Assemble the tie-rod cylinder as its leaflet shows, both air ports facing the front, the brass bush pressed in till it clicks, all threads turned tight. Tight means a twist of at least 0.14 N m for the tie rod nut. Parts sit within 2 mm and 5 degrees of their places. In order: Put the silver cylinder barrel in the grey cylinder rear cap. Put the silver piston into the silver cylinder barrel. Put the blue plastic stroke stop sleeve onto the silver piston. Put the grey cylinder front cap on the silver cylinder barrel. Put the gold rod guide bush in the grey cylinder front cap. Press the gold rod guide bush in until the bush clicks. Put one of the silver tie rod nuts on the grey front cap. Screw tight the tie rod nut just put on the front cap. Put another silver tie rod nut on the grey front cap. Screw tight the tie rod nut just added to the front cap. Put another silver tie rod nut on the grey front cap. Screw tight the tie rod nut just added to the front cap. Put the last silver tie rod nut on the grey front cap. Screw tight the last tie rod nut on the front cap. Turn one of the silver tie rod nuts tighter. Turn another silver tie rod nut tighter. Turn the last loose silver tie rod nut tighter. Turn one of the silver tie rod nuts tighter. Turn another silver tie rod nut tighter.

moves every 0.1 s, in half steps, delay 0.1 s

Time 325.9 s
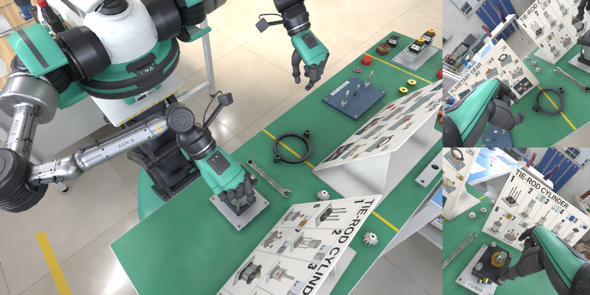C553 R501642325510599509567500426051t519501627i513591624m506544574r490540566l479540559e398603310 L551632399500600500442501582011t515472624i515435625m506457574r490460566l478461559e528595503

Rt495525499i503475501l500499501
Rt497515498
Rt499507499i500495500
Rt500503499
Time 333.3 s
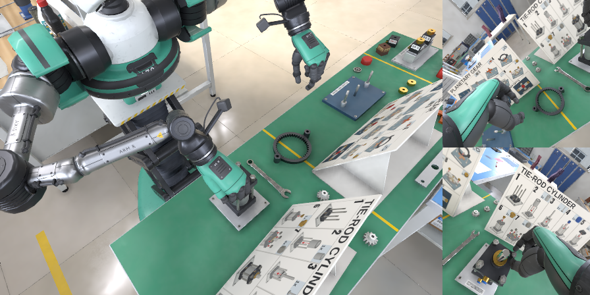C553 R502646325508599511582500442008t513530624i516563625m507543570r490540563l478540556e396603310 L552633399500600500442500582011t515472624i515435625m506457574r490460566l478461559e528595503

R500498497503420500500t502499500m500500502r500500502e473496497
R500498497500422497500m500500502r500500502l501500502
R502496499502450496500m500500502
Rm500500502l500500502
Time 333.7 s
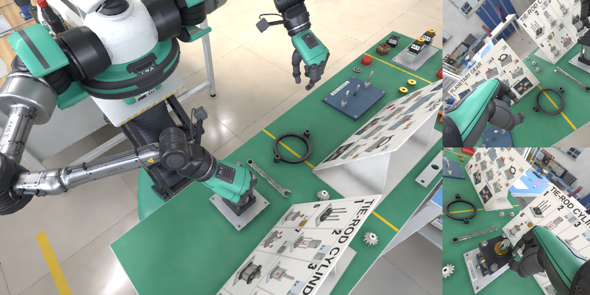C553 R502646325502599514598500482009t515530624i515564625m507543572r490540565l479540557e392604310 L552633399500600500442500582011t515472624i515435625m506457574r490460566l478461559e528595503

Rm499500502l500500502
hold
R500500500t500501500i500498500
R500502500500498500500t500504500i500496500
R500506500
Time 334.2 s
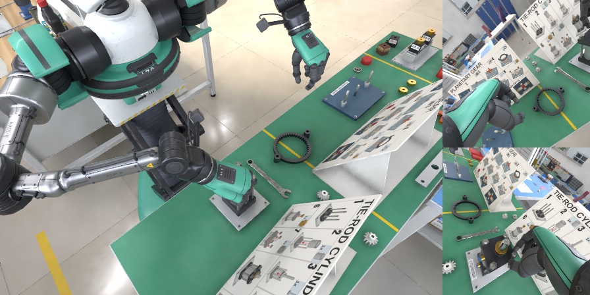C553 R502646325502599514599500483006t515532624i515562625m506543574r490540566l478540559e392604310 L552633399500600500442500582011t515472624i515435625m506457574r490460566l478461559e528595503

R501504502i500496500
R503502500t500503500i500501500m500501500
Rt500503500i500501500
Rt500499500i500499500
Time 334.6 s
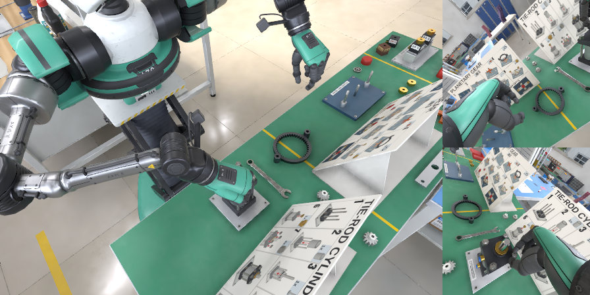C553 R502646325503599514599500484003t515534624i516560625m506544574r490540566l478540559e392604310 L552633399500600500442500582011t515472624i515435625m506457574r490460566l478461559e528595503

Rt502518493i503480492m500500499r500500499l501500499
Rt505536481i508463479m500500497r500500497l500500497
Rt508547469i511455466l501500497
R500500500498502501500i511457468m500500497r500500497
R500502500498506501500i511457468m500500497r500500497l501501498
R500502500500512500500m500500497l500500498
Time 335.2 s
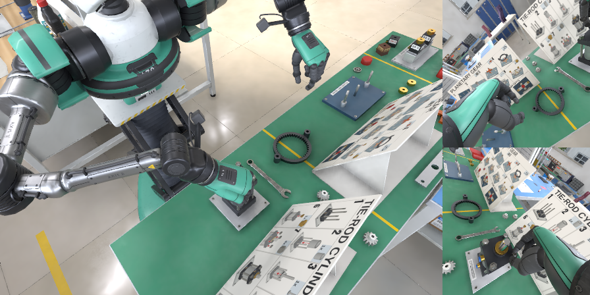C553 R502647325502599514598500482000t515537623i516558624m506544571r490540562l479540556e392604310 L552633399500600500442500582011t515472624i515435625m506457574r490460566l478461559e528595503

R500502500500524500500t508544471m500500497r500500497l500500498
R502504499500534500500i511455467m500500497r500500497l500500498
R500502497500538500500
R500502497498538501500i511455468m500500497r500501498l500501498
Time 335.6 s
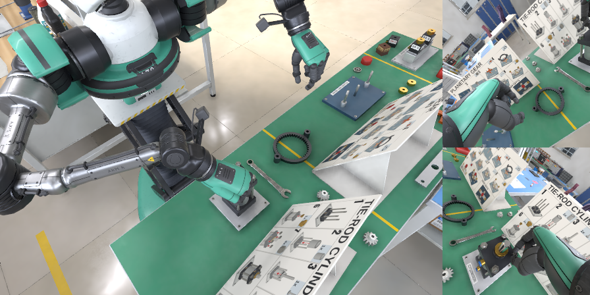C553 R502647325506599514593500464000t514537623i516558624m506544567r490540559l479540554e392604310 L552633399500600500442501582011t515472624i515435625m506457574r490460566l478461559e528595503

R500502497498538501500
R500502497498538501500m500500497r500501498l500501498e516492501
R500502497500532503500
R500502497500526503500
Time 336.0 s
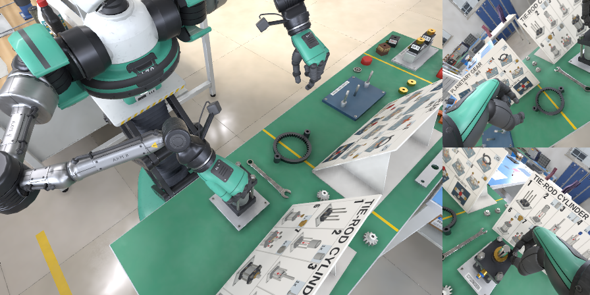C553 R502647325509599511579500439000t514538623i516558624m506544564r491541557l478541551e395603310 L552632399500600500442501582011t515472624i515435625m506457574r490460566l478461559e528595503

R500502497500516500500m500501499r499501499
hold
hold
R500500497t507535481i508463479r500501500
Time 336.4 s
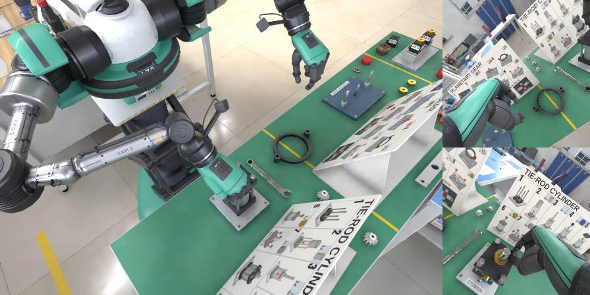C553 R502647325510599511575500434000t514538623i516558624m506545563r490542556l478541551e396603310 L552633399500600500442501582011t515472624i515435625m506457574r490460566l478461559e528595503

R500498497t502513495i502486495
R499496498t500499500i500501500r500499500
R497494500500498500500t500499500r500499500
Rt500499500i500502500
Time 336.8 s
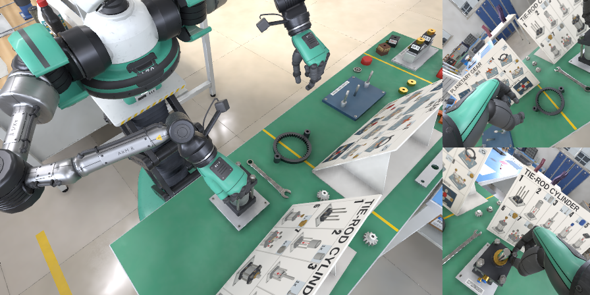C553 R502646325510599511575500434003t514535623i516560625m506545563r490541556l478541551e396603310 L552633399500600500442500582011t515472624i515435625m506457574r490460566l478461559e528595503

Rt500499500i500502500
Rt500499499
Ri500501499
hold
R500500500t500497501i500501500m500500502r500500501l500499501
Rt501496502m500499505r500498503l501498503
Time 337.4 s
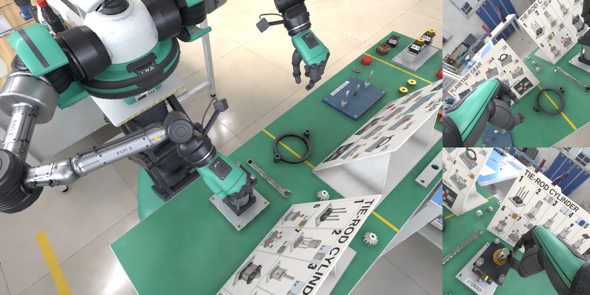C553 R502646325510599511575500434005t514534622i516562624m506545563r490541556l478541551e396602310 L552633399500600500442500582011t515472624i515435625m506457574r490460566l478461559e528595503

Ri499500501m500498507r500499506l500498505
R500500500500494500500i499500501m500499504r500499504
R500500500501466502500m500498504r500500503l500500502
R500498500501436502500m500499504r500501504l501500502
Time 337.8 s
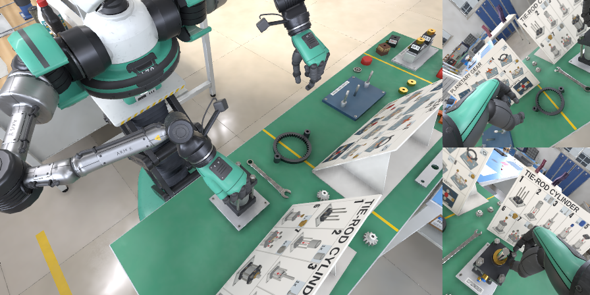C553 R502646325508599512582501442009t515530624i515564626m506543569r490540561l478539556e395603310 L552633399500600500442500582011t515472624i515435625m506457574r490460566l478461559e528595503

R500498497502422499500
R502498499503420498500r500501503
R502498499503420498500m500501502r500500502l500500502e506506501
R502498499502418499500
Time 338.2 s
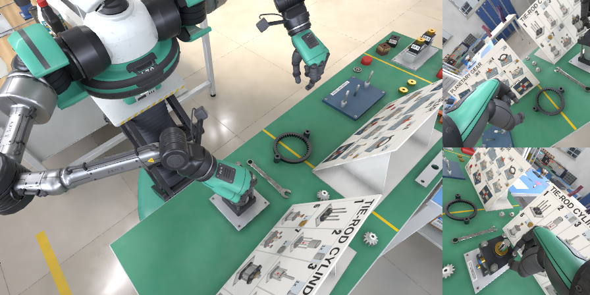C553 R501646325500599514599501489008t515530624i515564626m506542572r490541565l479539557e393604310 L552633399500600500442500582011t515472624i515435625m506457574r490460566l478461559e528595503

R503496498500418497500l500500502
R503498500503424498500m500501501
R501498502503452498500
R500500500
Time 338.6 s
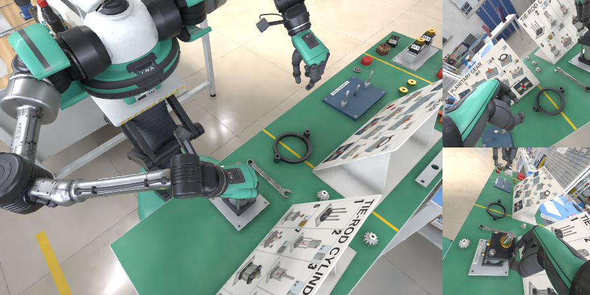C553 R502646325494599513589500546009t515530624i515564626m506543574r490540566l479539560e401607311 L552633399500600500442500582011t515472624i515435625m506457574r490460566l478461559e528595503

hold
hold
R500502500498498501500t500503500i500496500
R500506500t500505500i500494500
